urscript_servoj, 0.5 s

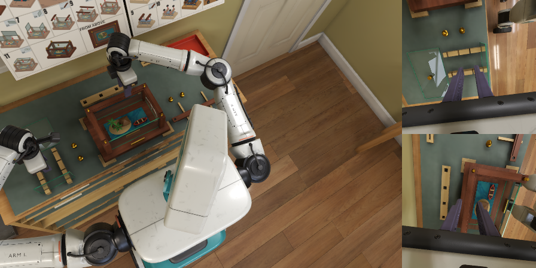R joints 105 6 -94 63 -75 95 142, 528 -16 196, -1 0 -100, -100 -8 1, 36. L joints 111 72 -102 117 -81 94 -41, 385 332 150, 0 0 -100, -100 -7 0, 26. Torso joints 383. Base. Camera -20 146 1237, 24 -30 -92, -45 -87 17
servoj([1.8340, 0.1066, -1.6473, 1.0990, -1.3116, 1.6538, 2.4863]) # right
rq_move(183) # right
servoj([1.9323, 1.2527, -1.7786, 2.0460, -1.4105, 1.6418, -0.7154]) # left
rq_move(203) # left
set_torso([0.383])
set_base([0.000, 0.000, 0.0000])

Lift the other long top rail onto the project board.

servoj([1.8166, 0.1169, -1.6560, 1.1207, -1.3238, 1.6295, 2.4939]) # right
servoj([1.9316, 1.2527, -1.7786, 2.0447, -1.4101, 1.6412, -0.7163]) # left
set_base([0.000, 0.000, -0.0003])
